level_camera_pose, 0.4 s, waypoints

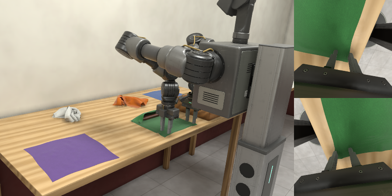R 279 522 1400, 0 100 0, -72 0 70, 35. L 130 523 1245, 0 100 0, 72 0 -70, 34. Base. Camera 1346, 2 28 96, 100 -7 0
R570631600500600500428500570035 L532631561500600500572500430034 B500500500

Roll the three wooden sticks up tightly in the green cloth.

R569631601500600500428500570035 L532631562
